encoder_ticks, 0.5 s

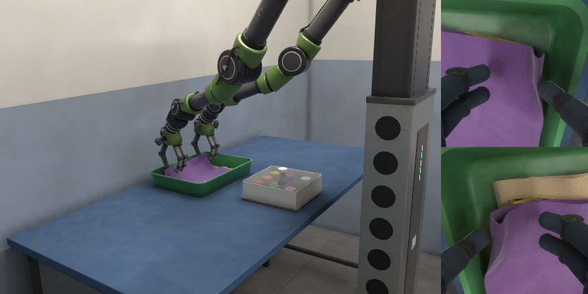R joints -13 29 40 -15 -31 -158, 661 -98 71, 0 0 -100, -100 -2 0, 45, tips 0 -32 145, 12 31 146, -12 30 146. L joints -14 31 37 -17 -30 -155, 666 92 72, 0 0 -100, 100 -2 0, 45, tips 0 31 145, 12 -31 147, -12 -31 147. Torso joints 796. Base. Camera -417 1225 555, 58 -77 -26, -80 -59 -3
1897,2382,2500,1879,1699,252,45,0,-32,145,12,31,146,-12,30,146,1888,2401,2471,1854,1707,280,45,0,31,145,12,-31,147,-12,-31,147,796,0,0,2048

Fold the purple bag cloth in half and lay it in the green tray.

1897,2364,2567,1898,1654,230,45,0,-32,145,12,31,146,-12,31,146,1888,2379,2543,1876,1659,254,45,0,31,145,12,-31,147,-12,-31,147,796,0,0,2048
